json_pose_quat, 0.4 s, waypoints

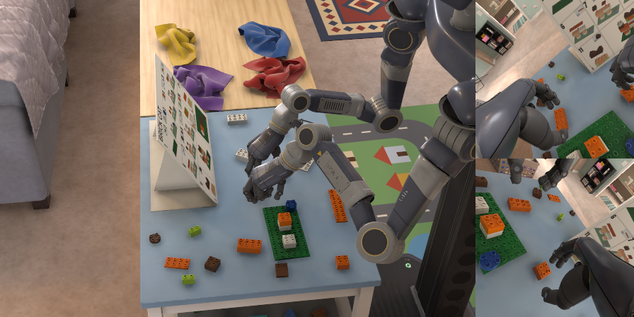R 462 -105 834, 1 1 -100, 87 50 1, 43, tips 15 18 124, 24 76 125, 7 75 125, -10 41 65, -22 39 58. L 482 54 901, 0 1 -100, -100 4 1, 43, tips 15 -18 124, 24 -76 125, 6 -76 125, -10 -40 66, -22 -39 60. Base. Camera 671 1282 2138, -7 -74 -66, -99 10 -1
{"right": {"position": [0.462, -0.105, 0.834], "rotation": [0.000, 0.502, 0.865, 0.005], "gripper": 0.043, "thumb": [0.015, 0.018, 0.124], "index": [0.024, 0.076, 0.125], "middle": [0.007, 0.075, 0.125], "ring": [-0.010, 0.041, 0.065], "little": [-0.022, 0.039, 0.058]}, "left": {"position": [0.482, 0.054, 0.901], "rotation": [0.000, -0.691, 0.723, 0.004], "gripper": 0.043, "thumb": [0.015, -0.018, 0.124], "index": [0.024, -0.076, 0.125], "middle": [0.006, -0.076, 0.125], "ring": [-0.010, -0.040, 0.066], "little": [-0.022, -0.039, 0.060]}, "base": [0.000, 0.000, 0.000]}

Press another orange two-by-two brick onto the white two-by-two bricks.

{"right": {"position": [0.495, -0.250, 0.823], "rotation": [0.002, 0.286, 0.958, 0.004], "ring": [-0.010, 0.040, 0.066], "little": [-0.022, 0.039, 0.060]}, "left": {"position": [0.485, -0.086, 0.827], "rotation": [0.001, -0.678, 0.735, 0.004], "gripper": 0.044, "ring": [-0.010, -0.041, 0.066], "little": [-0.021, -0.039, 0.060]}}
